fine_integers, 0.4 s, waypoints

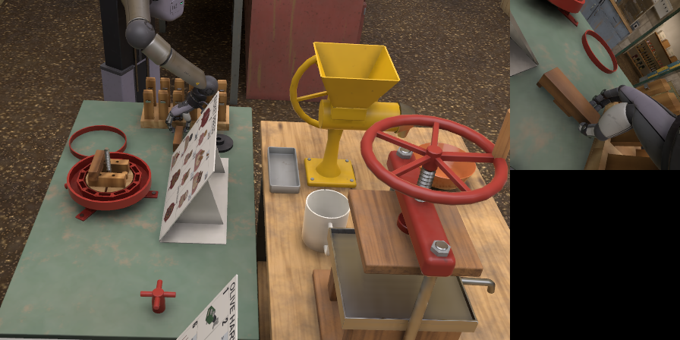R 325 -290 32, 0 0 -100, -88 -48 0, 31, tips 13 18 104, 20 62 105, 5 62 105, -8 34 55. Base. Camera 1346 -1772 1225, -35 72 -60, 88 47 6
32499,-29008,3212,26965,-16054,-51,3128,1281,1829,10444,1996,6204,10514,517,6230,10502,-820,3363,5541,0,0,0

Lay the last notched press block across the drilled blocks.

32501,-29009,3224,26965,-16055,-52,1882,1288,2345,10427,1995,5381,10525,515,5384,10511,-820,3364,5492,13,20,1
